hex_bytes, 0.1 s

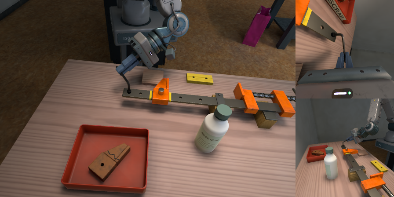R -66 379 458, -75 50 -43, -44 -86 -25, 5. Camera 475, 4 74 67, 100 -5 0

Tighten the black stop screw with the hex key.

8017F77F17FE7D9813FFF
